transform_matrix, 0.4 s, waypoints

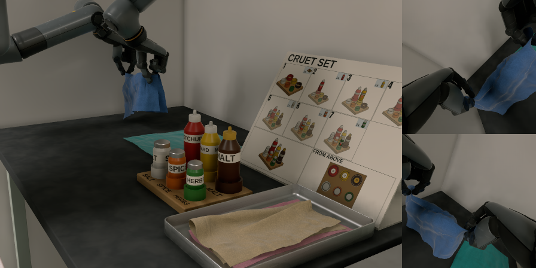R 645 -2 163, 11 10 -99, 96 -27 7, 0, tips 16 41 121, 24 54 122, 6 45 63, -14 43 56. L 709 167 163, 13 12 -99, -92 39 -7, 0, tips 16 -39 122, 24 -54 123, 6 -45 63, -14 -43 56. Base. Camera -365 -905 390, 78 56 -28, 58 -81 1
right matrix: 0.256 0.961 0.106 0.645 0.958 -0.267 0.105 -0.002 0.129 0.075 -0.989 0.163; gripper: 0.000; thumb: 0.016 0.041 0.121; index: 0.024 0.054 0.122; middle: 0.006 0.045 0.063; ring: -0.014 0.043 0.056
left matrix: -0.372 -0.920 0.127 0.709 -0.915 0.386 0.116 0.167 -0.155 -0.073 -0.985 0.163; gripper: 0.000; thumb: 0.016 -0.039 0.122; index: 0.024 -0.054 0.123; middle: 0.006 -0.045 0.063; ring: -0.014 -0.043 0.056
base: 0.000 0.000 0.000

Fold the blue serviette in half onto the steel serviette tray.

right matrix: 0.266 0.955 0.132 0.628 0.956 -0.279 0.094 -0.005 0.127 0.101 -0.987 0.187; thumb: 0.019 0.054 0.116; index: 0.023 0.040 0.116; ring: -0.013 0.043 0.056
left matrix: -0.382 -0.912 0.150 0.695 -0.911 0.399 0.104 0.162 -0.155 -0.097 -0.983 0.187; thumb: 0.017 -0.045 0.120; index: 0.024 -0.049 0.121; middle: 0.006 -0.044 0.064; ring: -0.013 -0.042 0.057
